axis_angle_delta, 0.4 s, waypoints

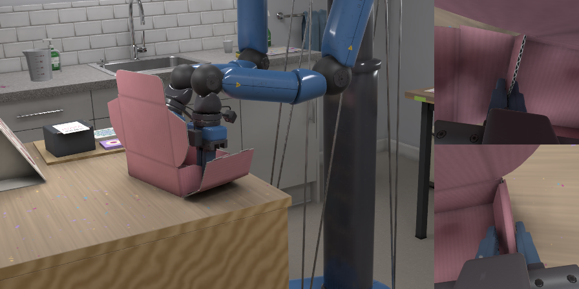R 514 -137 42, 57 2 -82, 3 -100 -1, 28. L 501 82 35, 10 0 -100, 2 -100 0, 6. Base. Camera 1251 1111 484, -58 -76 -28, -78 62 -5

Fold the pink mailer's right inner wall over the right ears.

right position: 0.1 -0.4 -2.1; rotation: -0.30 0.49 -0.82 0.3; gripper: 2.8
left position: 0.0 0.1 -0.5; rotation: 0.16 0.99 -0.03 0.3; gripper: 0.0
base: 0.0 0.0 0.0
